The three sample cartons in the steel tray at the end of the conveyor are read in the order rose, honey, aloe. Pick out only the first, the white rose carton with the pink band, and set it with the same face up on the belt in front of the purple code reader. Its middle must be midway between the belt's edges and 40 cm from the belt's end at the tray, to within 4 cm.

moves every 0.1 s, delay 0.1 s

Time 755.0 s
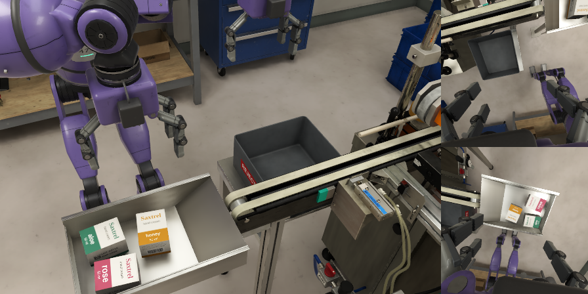C544 R463620372500600500408500461128e380571381 L522618452500600500408500461128e521555536

hold
Le505507500
Le513517500
Le517522499
Le516522498
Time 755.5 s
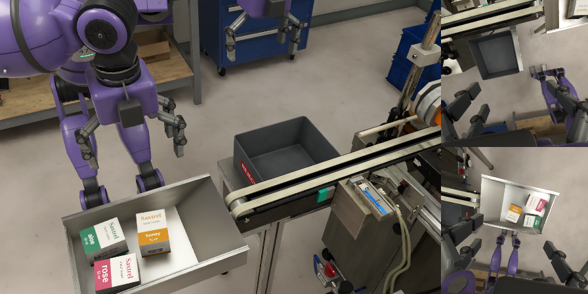C544 R463620372500600500408500461128e380571381 L522618452500600500408500461128e524559536

Le514520497
Le512518497
Le510515496
Le509514496
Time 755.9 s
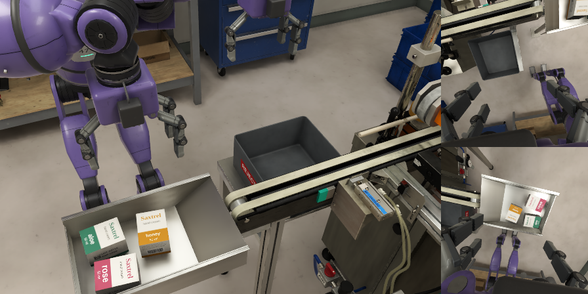C544 R463621372500600500408500461128e380571381 L522618452500600500408500461128e530567535

Le508513497
Le507511497
Le506510497
hold
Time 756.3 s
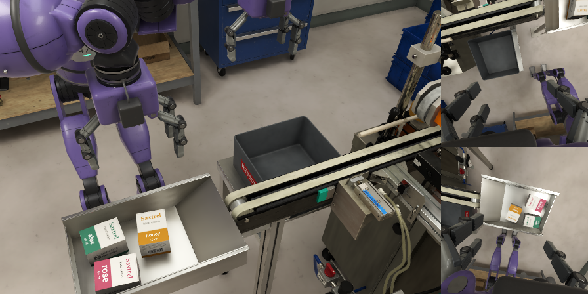C544 R463620372500600500408500461128e380571381 L522618452500600500408500461128e533573534

Le504508497
hold
Le504507497
R497500499 L498502498500500500481
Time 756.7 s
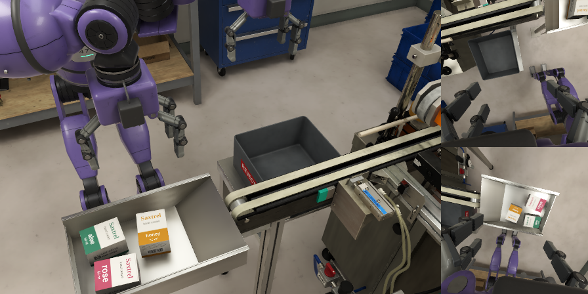C544 R463620372500600500408500461128e380571381 L522618452500600500408500461128e535576533

R488501497 L493504490
R476500494 L486508481500501500500
R464500489 L478511470
R456500487 L473513463500501500500
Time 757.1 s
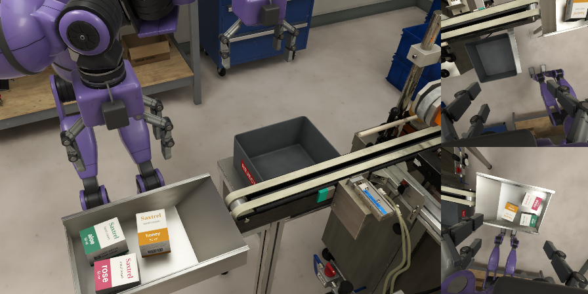C544 R456620370500600500408500461128e375572380 L518621446500600500407500462127e537578528

R452500487 L471515460500502500500
R451500487e455500504 L471515460e506504448
R451500487 L471515460500502500500e503504448
R451499487 L471515460499502500500
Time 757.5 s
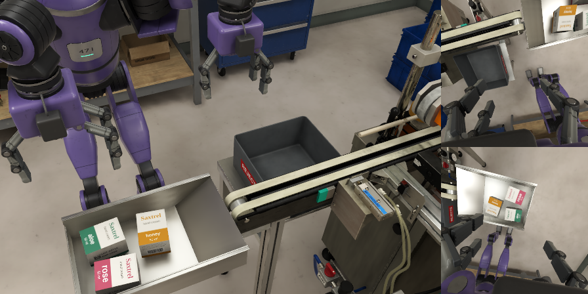C544 R434621364501600500408501461128e355573380 L505627428500600501407501464109e542581505

R451500486 L471516460
R451500486 L471516460499502500500
R451500487 L471516459
R452500487e465502515 L471516460499501501500e485508452
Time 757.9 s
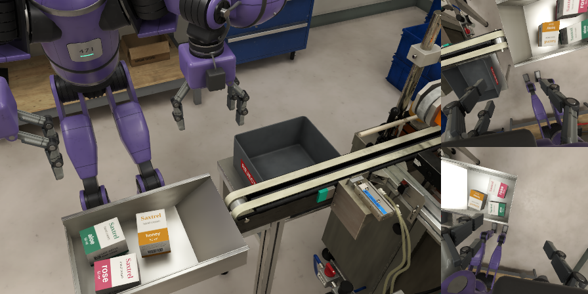C544 R412620358501600500408501461128e336575385 L492634410500600501406501467109e541584481

R454500488e468501516 L471515460499502501500e482507454
R459499490e473502515 L472515460499502500500e481508455
R470500492 L472515459499502500500
R481500494 L472516459
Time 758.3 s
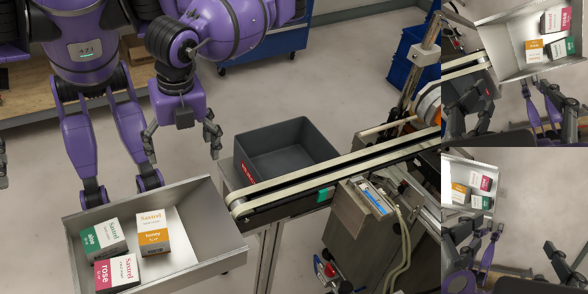C544 R393620353501600500408501461128e321576392 L478641392500600501405500469109e533588459

R492500497 L472516460499501500500
R498500499 L472517460499502500500
L472518460
L473520461499501500500e468509468
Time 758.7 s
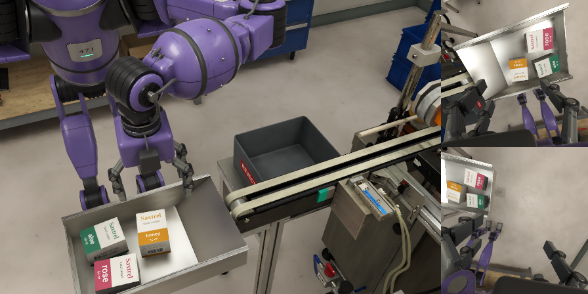C544 R389620352500600500408500461128e318577393 L465649374500600501404500472109e521594440

L474523462499502500500e467509471
L475525463498502500500
L477527466
L481526471499501500500
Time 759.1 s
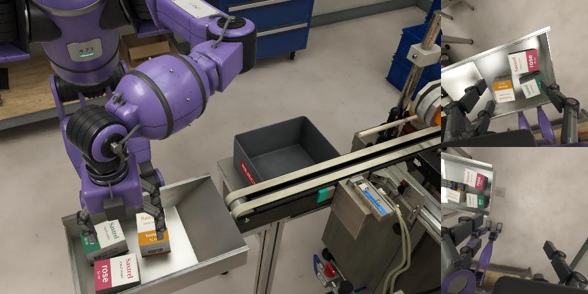C544 R390620352500600500408500461128e318576393 L454658359500600501404500474109e505599426

L487521479
L493515487
hold
L501501499
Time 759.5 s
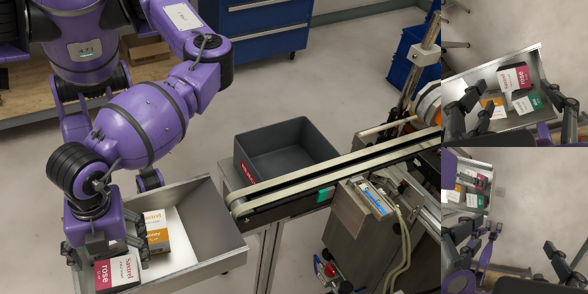C544 R390621352500600500408500461128e318576393 L447668350500600501403500475109e494604420

hold
hold
hold
L500508500
L500516500500501500500
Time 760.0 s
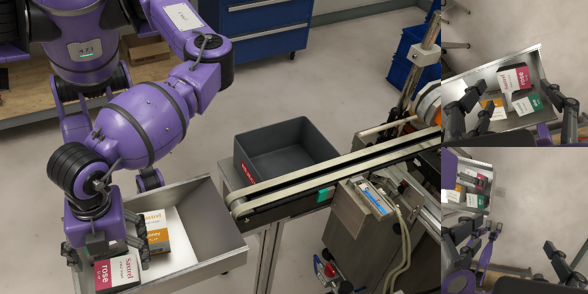C544 R390620352500600500408500461128e318576393 L448668349500600500403500475109e494605420

L500520500
L500520499
L499519500e500507501
L499518500
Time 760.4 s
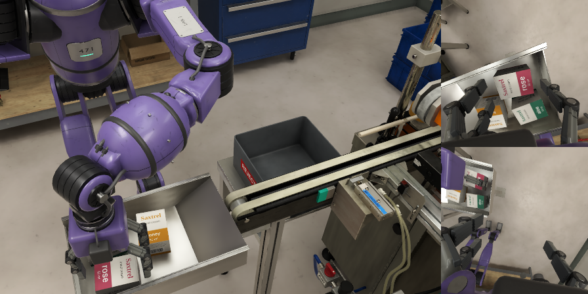C544 R390621352500600500408500461128e318576393 L448676349500600501403500475109e494609420

L500516500
L500514500
L500508500
hold
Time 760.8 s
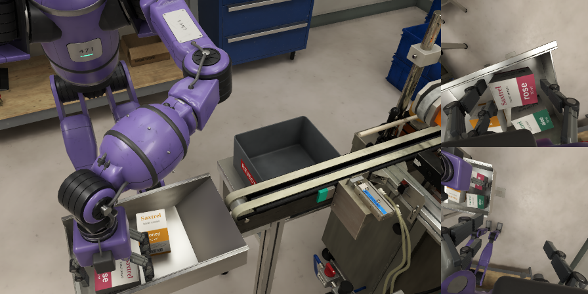C544 R390620352500600500408500461128e318576393 L447683349500600500403500475109e493612420

hold
L501499500500500500472
hold
L500500500
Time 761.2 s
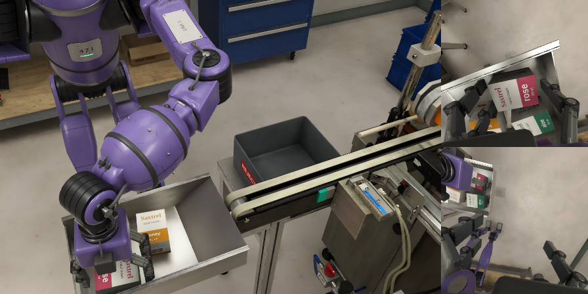C544 R390620352500600500408500461128e318576393 L448684349500600500403500475109e493613420

hold
hold
hold
hold
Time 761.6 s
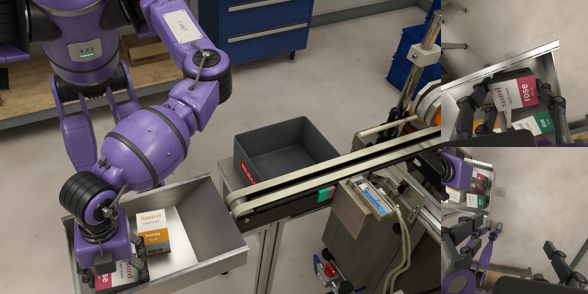C544 R390620352500600500408500461128e318576393 L448684349500600500403500475083e493613420

hold
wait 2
L500492500
L500482500
L500471499
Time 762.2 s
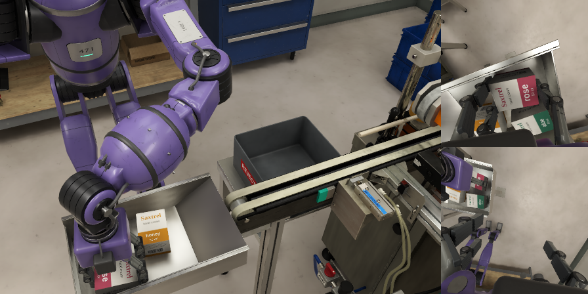C544 R390621352500600500408500461128e318576393 L448683350500600501403500475083e493612420

L500464500
L500458500e501475500
L502457501
L508461503
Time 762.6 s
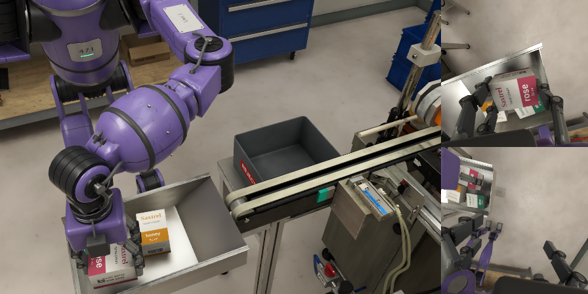C544 R390621352500600500408500461128e318576393 L448667349500600500403500475083e494604420

L512468506500500500500
L514479506
L512488505
L507495502
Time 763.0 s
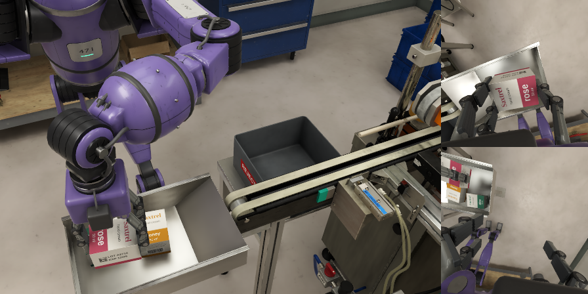C544 R390620352500600500408500461128e318577393 L451654351500600500403500475083e498597422

hold
hold
L509500506
L520499513
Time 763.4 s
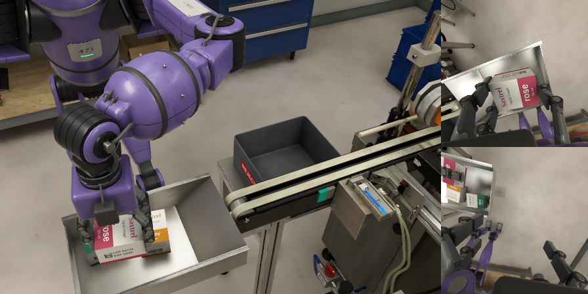C544 R390621352500600500408500461128e318577393 L454652352500600500403500475083e499596423

L531498520500499500500e530497521
L539498525500498500500e535497526
L543498527500498500500e536497530
L544499528501498501500e534497532
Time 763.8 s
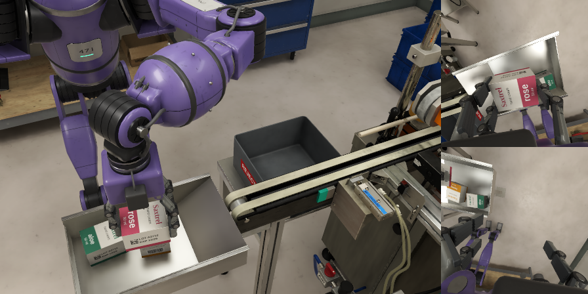C544 R390621352500600500408500461128e318577393 L467651360500600499403500474083e512596432

L544498528501498501500
L545499528501498500500
L545498527500497499500
L545499526501497500500
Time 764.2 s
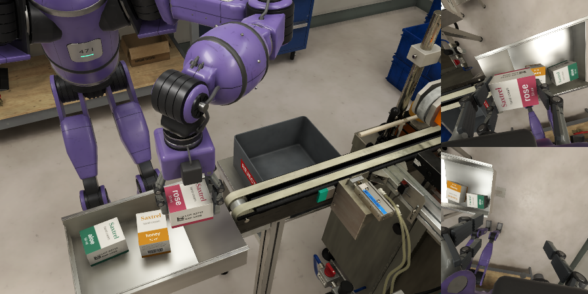C544 R390621352500600500408500461128e318577393 L487650373500600500404500471083e527595447

L546499525501498500500e520494534
L546499525501498500500
L546499525500497500500
L546500525
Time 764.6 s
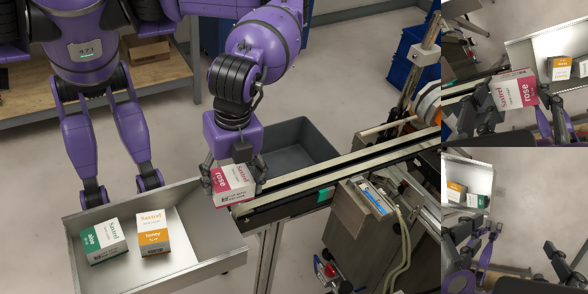C544 R390620352500600500408500461128e318577393 L507650384500600500405500467083e536593464

L547499524501498500500
L547500523501497500500
L547500522500497499500e507495529
L547499522500498499500e505494525
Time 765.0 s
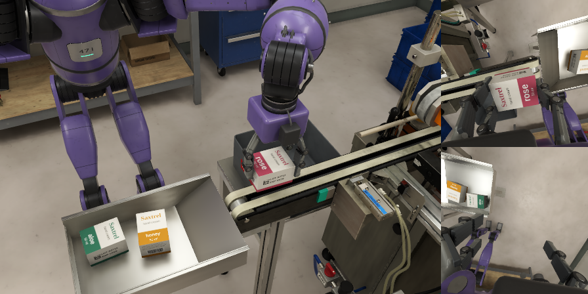C544 R390621352500600500408500461128e318577393 L528650395499600500407499464083e542593478

L548500522e504497523
L548501522e503498520
L548500520e502498517
L548501520e501498514
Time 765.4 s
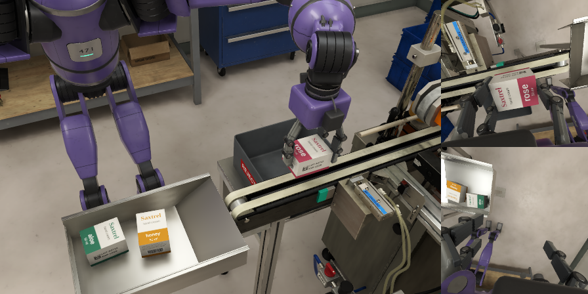C544 R390620352500600500408500461128e318576393 L550650405500600500407499462083e544591489

L548501520
L548500520
L548502520
L548504520
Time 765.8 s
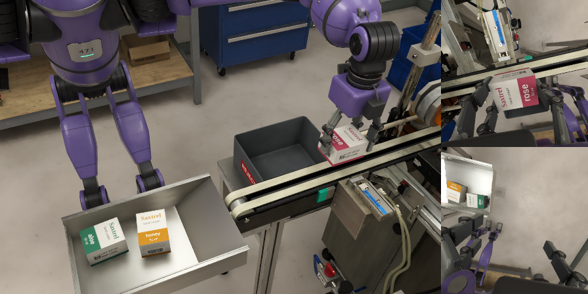C544 R390620352500600500408500461128e318577393 L571651414499600500407499462083e544591494

L544511518
L538519515
L524524510
L510523504
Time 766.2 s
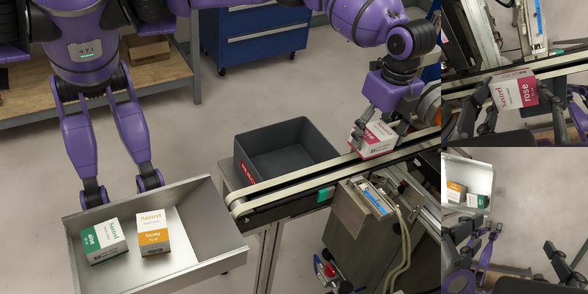C544 R390620352500600500408500461128e318577393 L591655422499600500407499462083e544594492

L502517500
L499511499
L499506499
hold
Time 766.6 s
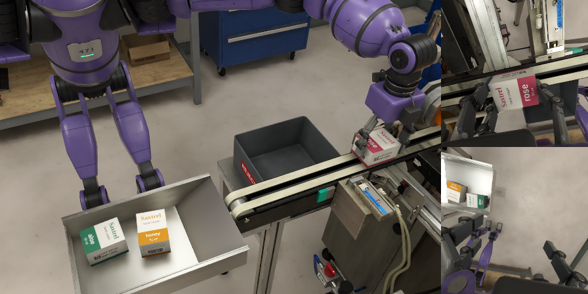C544 R390620352500600500408500461128e318577393 L594663423500600500407500462083e545597492

hold
L500500500500499500517
hold
hold
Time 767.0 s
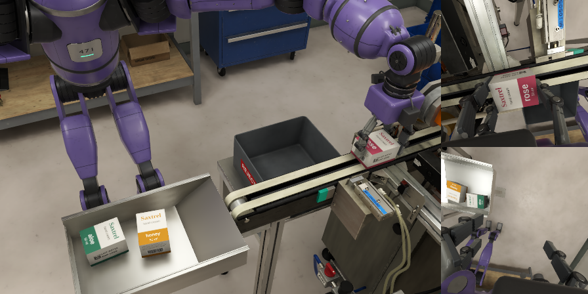C544 R390620352500600500408500461128e318577393 L594664423500600500408500461083e545597492

hold
hold
hold
hold
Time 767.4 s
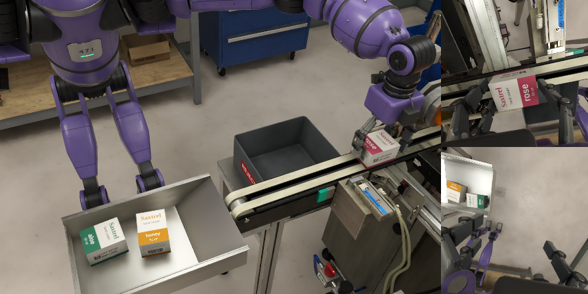C544 R390620352500600500408500461128e318577393 L594664423500600500408500461100e545597492

hold
L500495500e499495500
L500486500e499492500
L499473499e498489500
L496463498
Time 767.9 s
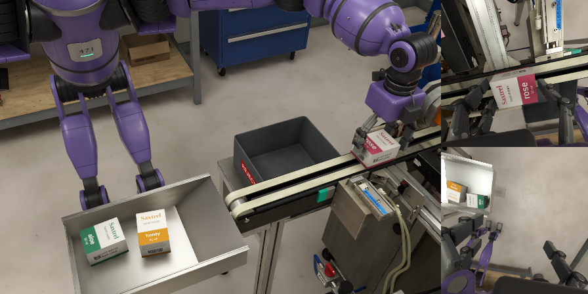C544 R390620352500600500408500461128e318576393 L594661423500600500408500461100e545596492

L488459495500500500528
L477462491
L470468487
L466474485
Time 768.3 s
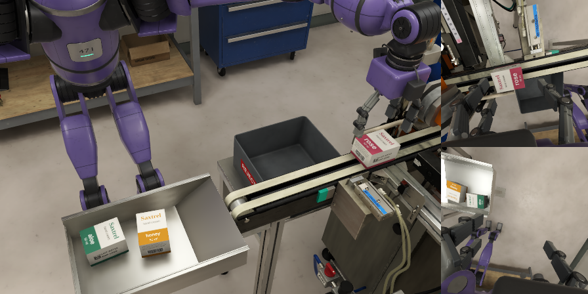C544 R390620352500600500408500461128e318576393 L588644421500600500408500461100e544590493

L470481487
L478487491
L487492495
L495497498
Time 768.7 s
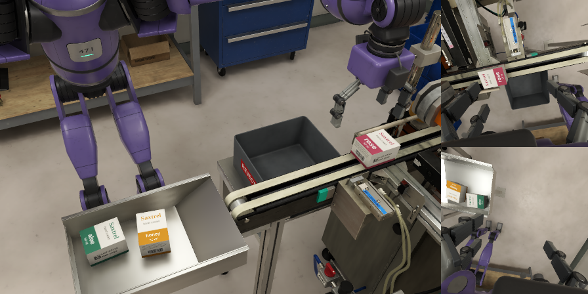C544 R390621352500600500408500461128e318576393 L576635416501600500408501461128e543587493

hold
hold
hold
hold
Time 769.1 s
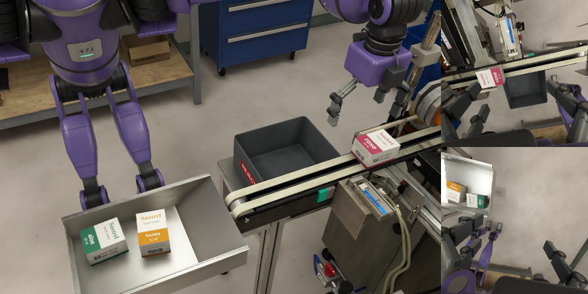C544 R390620352500600500408500461128e318576393 L574634415500600500408500461128e543587492

hold
hold
hold
hold
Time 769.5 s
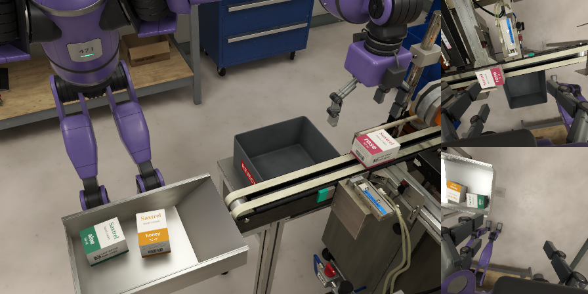C544 R390620352500600500408500461128e318576393 L574634415500600500408500461128e543587492

hold
hold
